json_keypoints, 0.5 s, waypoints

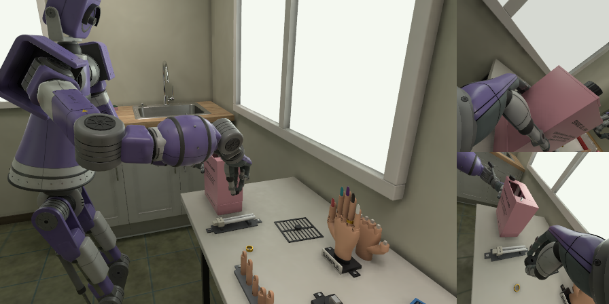R 499 -253 198, 0 0 -100, 55 84 0, 18, tips 14 30 124, 24 63 125, 6 63 125, -10 42 56. L 493 111 114, 15 -98 -8, -99 -15 0, 96, tips 14 14 122, 20 -106 124, 4 -99 126, -13 -99 122. Base. Camera 336 -1073 607, 16 93 -33, 99 -17 0
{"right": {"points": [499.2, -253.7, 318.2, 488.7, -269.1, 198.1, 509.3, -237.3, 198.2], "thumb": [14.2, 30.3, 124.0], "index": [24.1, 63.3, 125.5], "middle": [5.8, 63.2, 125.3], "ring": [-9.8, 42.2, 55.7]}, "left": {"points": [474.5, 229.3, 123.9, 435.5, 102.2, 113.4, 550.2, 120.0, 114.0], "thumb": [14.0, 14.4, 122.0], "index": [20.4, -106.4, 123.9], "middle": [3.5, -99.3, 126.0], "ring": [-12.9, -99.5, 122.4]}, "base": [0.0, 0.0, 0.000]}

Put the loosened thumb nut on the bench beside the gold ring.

{"right": {"points": [498.1, -252.2, 177.7, 492.1, -262.1, 57.8, 504.6, -243.0, 57.7], "thumb": [16.5, 43.7, 120.1], "index": [22.7, 57.1, 123.3], "middle": [6.4, 57.1, 122.3], "ring": [-9.8, 42.2, 55.6]}, "left": {"points": [474.9, 229.6, 123.4, 440.2, 103.1, 113.2, 546.4, 119.7, 113.3], "thumb": [14.5, -11.7, 127.1], "index": [20.2, -95.1, 127.7], "middle": [4.3, -88.6, 126.5], "ring": [-12.6, -94.9, 122.9]}, "base": [0.0, 0.1, 0.000]}
